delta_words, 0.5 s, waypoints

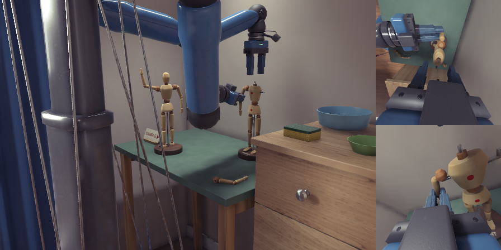R 220 223 1465, 65 20 74, 65 35 -67, 12. L 273 112 1411, 0 100 1, 81 -1 59, 51. Base. Camera 474, 0 23 97, 100 2 0

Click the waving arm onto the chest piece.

R right 1 down 2 away 1 tipaway 0 open 14 L right 1 away 1 tipnear 1 B500500500
